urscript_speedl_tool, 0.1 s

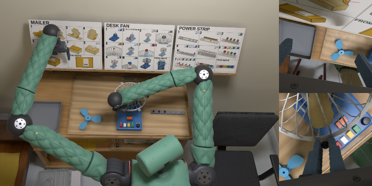R -6 1560 858, 15 95 27, 87 0 -49, 13. L -384 1333 1061, 0 100 0, 100 0 2, 110. Camera 1762, 6 85 53, 100 -7 0

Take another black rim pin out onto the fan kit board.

speedl(in_tool([0.014, 0.003, -0.030, 0.00, 0.00, 0.00]), a=5) # right
rq_move(254) # right
speedl(in_tool([0.000, 0.000, 0.000, 0.00, 0.00, 0.00]), a=5) # left
rq_move(0) # left
